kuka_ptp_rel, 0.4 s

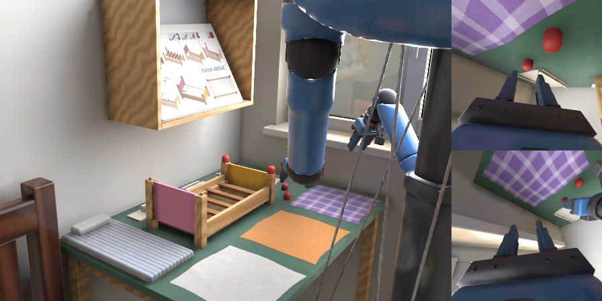R joints 8 -3 135 0 -97 0, 483 -274 953, 57 -8 -82, 13 99 0, 38. L joints -35 25 64 -22 -49 32, 645 -106 800, 69 -14 -71, 20 98 0, 39. Torso joints 653. Base. Camera -739 779 1399, 87 -39 -29, -41 -91 2

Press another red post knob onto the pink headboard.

L: PTP_REL {A1 0.77, A2 4.83, A3 -12.03, A4 -2.21, A5 6.94, A6 3.00}
